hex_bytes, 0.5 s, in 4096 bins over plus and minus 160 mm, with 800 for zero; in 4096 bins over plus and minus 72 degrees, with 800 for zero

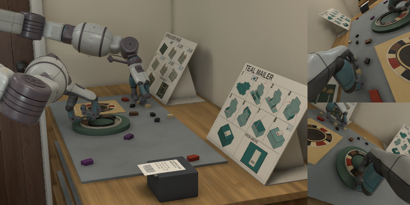R -272 582 1845, -1 100 2, 98 0 22, 7, tips 24 37 133, 27 74 136, 9 55 82. L -74 598 2167, 0 100 1, -52 0 85, 14, tips 24 -34 133, 26 -82 136, 9 -54 93. Base. Camera 1506, -1 27 96, 100 2 0

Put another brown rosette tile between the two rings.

8028017E3800800800F017F97C38117F98338158008007FB8097F881980080080EF388037BE80080D866801800800800800800800
